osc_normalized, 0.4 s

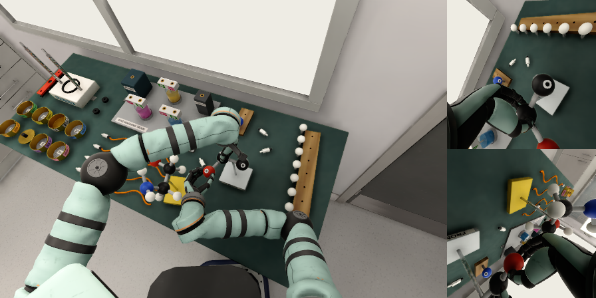R 434 -20 148, 76 -56 -33, 47 82 -31, 27, tips 14 20 104, 18 61 105, 3 59 105. L 486 -76 154, -30 43 -85, -76 42 49, 28, tips 14 -26 103, 19 -65 106, 3 -67 106. Base. Camera 148 -155 850, 46 10 -88, -2 -99 -13

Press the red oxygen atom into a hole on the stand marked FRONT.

[0.017, -0.022, -0.001, 0.000, 0.000, 0.000, 0.69, -0.001, -0.017, 0.012, 0.001, 0.012, 0.006, 0.002, 0.007, 0.000, -0.016, 0.013, -0.003, 0.043, 0.032, -0.003, 0.68, -0.001, 0.013, 0.010, 0.002, -0.007, 0.001, 0.000, 0.000, 0.000, 0.000, 0.000, 0.000]
